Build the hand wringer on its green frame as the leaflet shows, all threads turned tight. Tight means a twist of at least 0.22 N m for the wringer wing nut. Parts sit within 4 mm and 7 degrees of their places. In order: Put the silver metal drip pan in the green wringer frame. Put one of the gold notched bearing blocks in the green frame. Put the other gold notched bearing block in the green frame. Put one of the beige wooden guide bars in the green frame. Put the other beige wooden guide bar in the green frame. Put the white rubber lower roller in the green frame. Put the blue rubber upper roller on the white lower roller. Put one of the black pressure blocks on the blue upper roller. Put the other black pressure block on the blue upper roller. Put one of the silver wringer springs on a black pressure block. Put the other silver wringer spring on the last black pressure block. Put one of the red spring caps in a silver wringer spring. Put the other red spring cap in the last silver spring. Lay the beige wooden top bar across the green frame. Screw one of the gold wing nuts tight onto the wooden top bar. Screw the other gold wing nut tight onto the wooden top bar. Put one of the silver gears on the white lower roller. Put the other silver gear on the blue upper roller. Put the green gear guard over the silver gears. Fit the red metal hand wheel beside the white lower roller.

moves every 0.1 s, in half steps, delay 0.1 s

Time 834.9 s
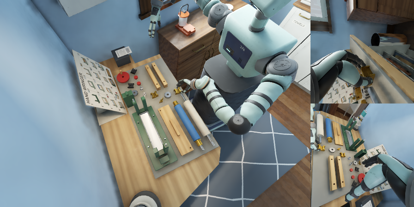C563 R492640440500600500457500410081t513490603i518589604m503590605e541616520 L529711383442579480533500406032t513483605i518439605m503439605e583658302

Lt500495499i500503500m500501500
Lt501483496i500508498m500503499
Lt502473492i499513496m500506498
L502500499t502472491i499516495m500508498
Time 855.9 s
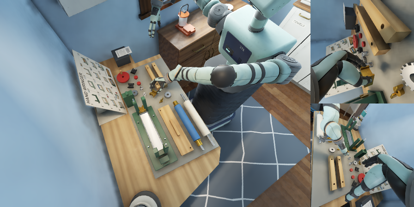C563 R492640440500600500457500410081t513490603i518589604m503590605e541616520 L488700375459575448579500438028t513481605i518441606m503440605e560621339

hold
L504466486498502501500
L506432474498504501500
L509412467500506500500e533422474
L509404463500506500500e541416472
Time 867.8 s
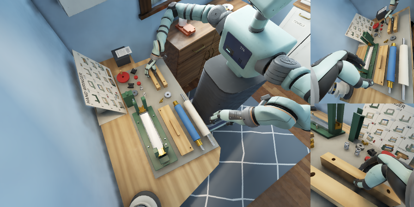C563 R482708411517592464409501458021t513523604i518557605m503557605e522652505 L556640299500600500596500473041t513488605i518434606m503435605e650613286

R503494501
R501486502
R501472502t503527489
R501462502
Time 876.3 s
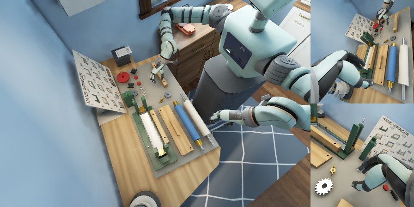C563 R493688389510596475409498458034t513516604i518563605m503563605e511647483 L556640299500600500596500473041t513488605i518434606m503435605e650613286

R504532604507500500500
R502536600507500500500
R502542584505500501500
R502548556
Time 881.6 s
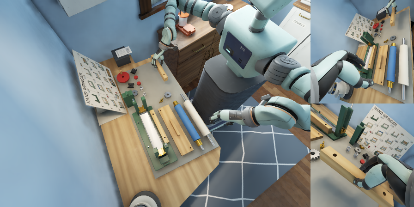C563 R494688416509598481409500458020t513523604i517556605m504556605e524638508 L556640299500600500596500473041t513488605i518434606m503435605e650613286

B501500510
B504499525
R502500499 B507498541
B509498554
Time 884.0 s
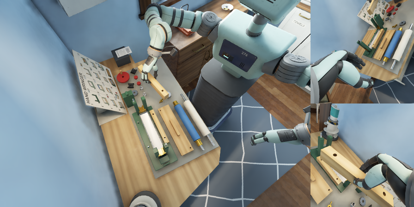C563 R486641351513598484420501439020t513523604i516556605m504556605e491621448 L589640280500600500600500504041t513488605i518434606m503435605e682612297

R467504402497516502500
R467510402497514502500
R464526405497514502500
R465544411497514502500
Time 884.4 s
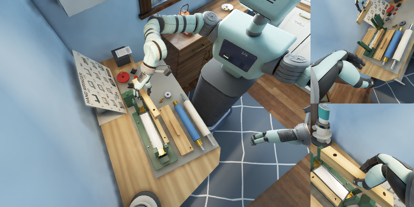C563 R479642329512598482414501449020t513523604i516556605m504556605e493621424 L589640280500600500600500504041t513488605i518434606m503435605e682613297

R470564423497512502500
R474582439498510504500t501527488m500490496
R480598456
R484606472
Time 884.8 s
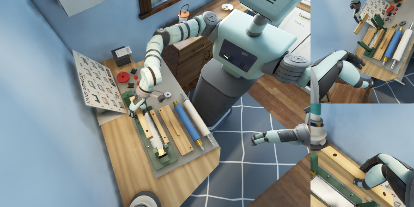C563 R473656312510598481410501455020t513524604i516556605m504556605e500628406 L589640280500600500600500504041t513488605i518434606m503435605e682613297

R488612484497502502500
R491612492
R493610495e509544483
R494604494
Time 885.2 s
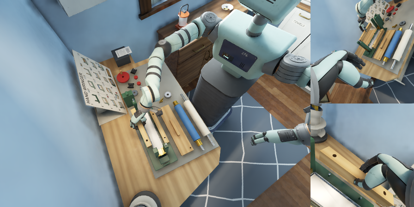C563 R470680308510598480410500456020t512523604i516556605m503556605e502640401 L589640280500600500600500504041t513488605i518434606m503435605e682613297

R496588498
R499570503
R500542504
R500514504500500500500
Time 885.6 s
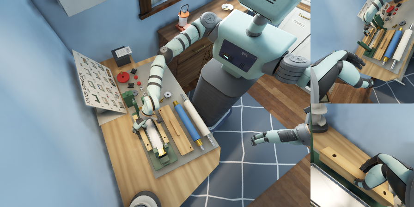C563 R470697306510598480410500456020t512523604i516556605m503556605e504649399 L589640280500600500600500504041t513488605i518434606m503435605e682613297

R500502504
hold
hold
R501504506500502500500
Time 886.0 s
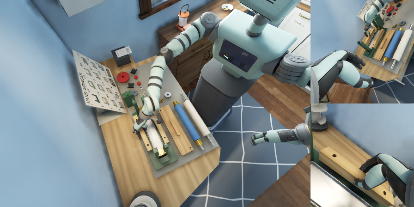C563 R469698306510598480410500456020t512523604i516556605m503556605e505650398 L590640280500600500600500504041t513488605i518434606m503435605e682613298

R500508507501506502500
R499510505t503527489i501482494
R502512503
R502512503
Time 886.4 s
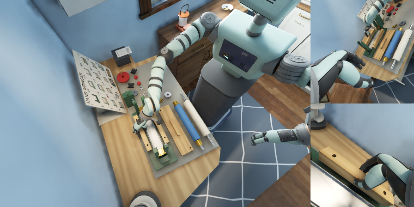C563 R469700307508598481409500459020t512523604i518556605m503556605e505650398 L589640280500600500600500504041t513488605i518434606m503435605e682613297

R502512503
R502508503
hold
hold
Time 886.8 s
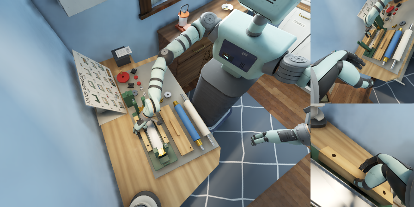C563 R469701307508598481409500459020t513523604i519556605m503556605e505651398 L589640280500600500600500504041t513488605i518434606m503435605e682613297

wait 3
Rt504527489i498483494
R500498504
hold
hold
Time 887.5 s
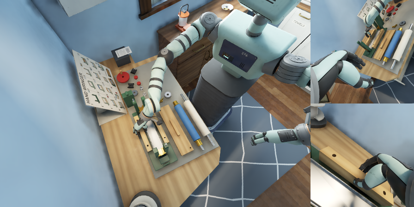C563 R469701307508598481409500459020t513523604i518556605m503556605e505651398 L589640280500600500600500504041t513488605i518434606m503435605e682613297

hold
R500508504
R501514506
R502516503
R502514503
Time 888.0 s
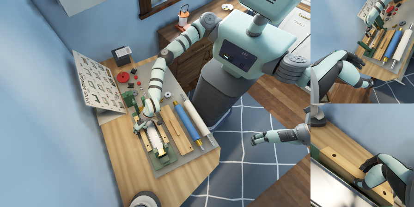C563 R469703307508598481409500459020t513523604i518556605m503556605e505652398 L589640280500600500600500504041t513488605i518434606m503435605e682613297

R500508504
hold
hold
R502502503t501514496i500491498m500495499
Rt500499500i500499500m500499500
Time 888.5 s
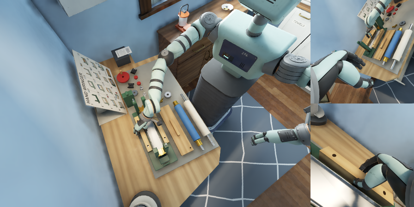C563 R469705307508598481409500459020t513523604i518556605m503556605e506653398 L590640280500600500600500504041t513488605i518434606m503435605e682613297

Ri500501500m500501500
Rt500498500i500501500m500502500
Rt500498500i500502500
Rt500498500i500502500m500503500
Rt500495500i500505500m500504500
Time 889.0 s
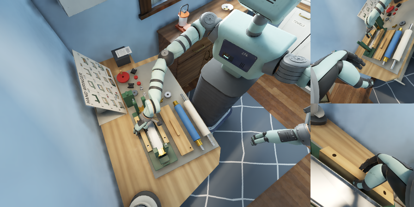C563 R469705307508598481409500459026t513520604i518559606m503559606e506653398 L589640280500600500600500504041t513488605i518434606m503435605e682613297

hold
Ri500502500m500502500
hold
R500488504
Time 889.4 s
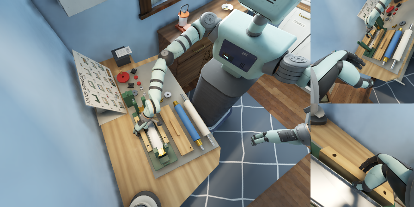C563 R469705307508598481409500459034t513516604i518563606m503562606e506653398 L589640280500600500600500504041t513488605i518434606m503435605e682613297

R502464503
R518456508501498502500t500495501i500505500m500505500
R546466515506498506500t500491501i500509500m500509500
R573480523513500511500i500509500e488472511
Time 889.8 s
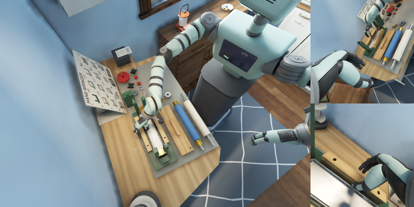C563 R472698308507598482409499458038t513514605i518564606m503565606e504650400 L589640280500600500600500504041t513488605i518434606m503435605e682613297

R592492528517500513500e495474503
R602498529518500515500e502480492
R606502529521500516500e511482482
R606502529521498516500e518482471
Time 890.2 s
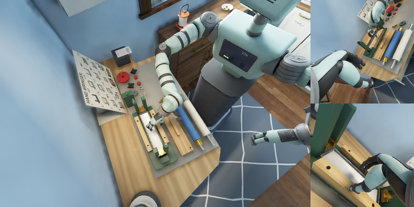C563 R492696314495600493410493458051t513507605i518571606m503571606e502646402 L590640280500600500600500504041t513488605i518434606m503435605e682612297

R606502529521498516500e525480463
R607502531521500516500e532478456
R607502531521500516500e540474449
R606500529521500516500
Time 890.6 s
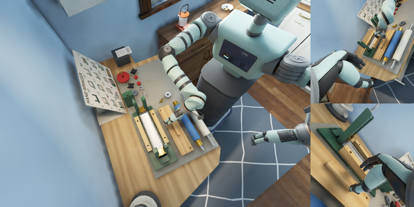C563 R515695321483598507411487456052t513507605i518572606m503571606e507643395 L589640280500600500600500504041t513488605i518434606m503435605e682613297

R606502529521500516500
R606504529520500514500
R606506529520500514500e590440439
R591516526517500513500e594448446
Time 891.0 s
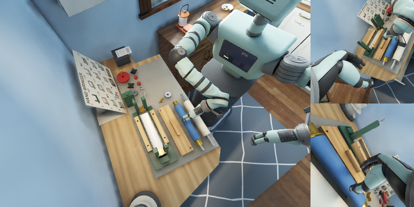C563 R538696328471594520413483453052t513507605i518572606m503571606e520636382 L589640280500600500600500504041t513488605i518434606m503435605e682613297

R565530521513500511500
R537532513507500505500
hold
R502506503
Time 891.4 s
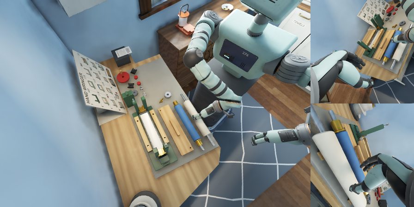C563 R550701331464589527415481451052t513507605i518572606m503571606e535631374 L590640280500600500600500504041t513488605i518434606m503435605e682612297

R499502503500500500500
hold
R504510502
R503526501
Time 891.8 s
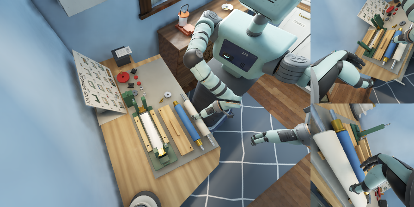C563 R550701331464589527415481451052t513507605i518572606m503571606e536631373 L589640280500600500600500504041t513488605i518434606m503435605e682612297

R500532500
R501530502
R501526502500500500500
R501520502
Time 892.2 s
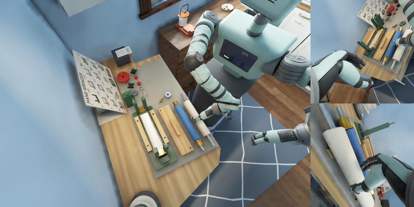C563 R550707331464589527415481451052t513507605i518572606m503571606e537636373 L589640280500600500600500504041t513488605i518434606m503435605e682612297

R501514502
R499508503
Re496502500
hold
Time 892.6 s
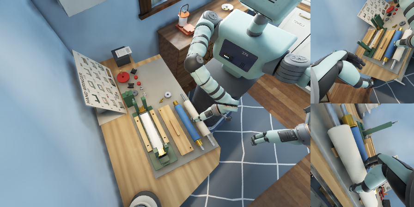C563 R550710331464589527415481451052t513507605i518572606m503571606e538638373 L590640280500600500600500504041t513488605i518434606m503435605e682612297

Rt500502500i500496500m500495500
hold
Ri500496500m500495500
Rt500503500i500495500m500494500
